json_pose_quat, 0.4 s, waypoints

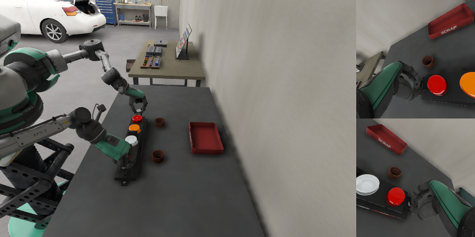R 529 -173 83, 1 0 -100, 99 -15 1, 16, tips 12 31 123, 24 62 125, 6 62 125, -10 40 62, -21 39 57. L 530 171 84, -1 0 -100, -89 -46 1, 19, tips 16 -29 125, 24 -63 125, 6 -64 125, -10 -41 66, -21 -39 59. Base. Camera 690 -605 596, 5 81 -58, 100 -2 5
{"right": {"position": [0.529, -0.173, 0.083], "rotation": [0.003, 0.757, 0.654, 0.005], "gripper": 0.016, "thumb": [0.012, 0.031, 0.123], "index": [0.024, 0.062, 0.125], "middle": [0.006, 0.062, 0.125], "ring": [-0.010, 0.040, 0.062], "little": [-0.021, 0.039, 0.057]}, "left": {"position": [0.530, 0.171, 0.084], "rotation": [0.002, 0.855, -0.519, -0.004], "gripper": 0.019, "thumb": [0.016, -0.029, 0.125], "index": [0.024, -0.063, 0.125], "middle": [0.006, -0.064, 0.125], "ring": [-0.010, -0.041, 0.066], "little": [-0.021, -0.039, 0.059]}, "base": [0.000, 0.000, 0.000]}

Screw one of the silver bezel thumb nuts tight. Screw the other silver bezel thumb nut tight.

{"right": {"position": [0.530, -0.173, 0.084], "rotation": [0.005, 0.885, 0.466, 0.004], "gripper": 0.000, "thumb": [0.020, 0.057, 0.114], "index": [0.022, 0.050, 0.121], "middle": [0.006, 0.049, 0.119], "ring": [-0.010, 0.040, 0.060], "little": [-0.021, 0.040, 0.054]}, "left": {"position": [0.529, 0.171, 0.084], "rotation": [0.002, 0.613, -0.790, -0.003], "gripper": 0.001, "thumb": [0.016, -0.055, 0.115], "index": [0.021, -0.051, 0.121], "middle": [0.006, -0.052, 0.120], "ring": [-0.010, -0.041, 0.062], "little": [-0.020, -0.040, 0.055]}}
